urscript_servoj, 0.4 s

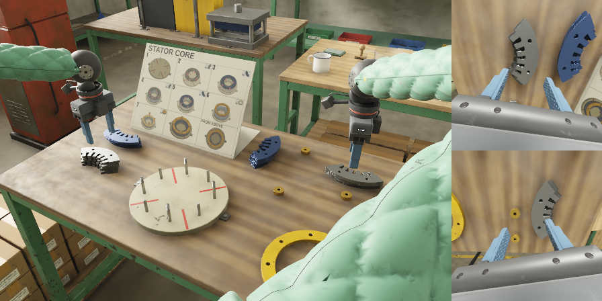R joints 118 34 -136 83 -61 66 -66, 905 -289 118, -1 0 -100, 99 17 -1, 66. L joints 115 61 -123 106 98 -76 118, 745 409 105, 0 0 -100, 97 -22 0, 66. Torso joints 630. Base. Camera 50 -356 677, 74 38 -56, 43 -90 -3
servoj([2.0533, 0.5913, -2.3676, 1.4534, -1.0699, 1.1553, -1.1475]) # right
rq_move(103) # right
servoj([2.0098, 1.0590, -2.1519, 1.8568, 1.7146, -1.3257, 2.0663]) # left
rq_move(103) # left
set_torso([0.630])
set_base([0.000, 0.000, 0.0000])

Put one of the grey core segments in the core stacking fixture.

servoj([1.9184, 0.5892, -2.2654, 1.3489, -1.1580, 1.1669, -0.9518]) # right
servoj([1.9505, 1.0833, -2.1426, 1.8414, 1.6724, -1.2967, 2.2400]) # left
set_torso([0.631])
set_base([0.000, 0.000, 0.0002])
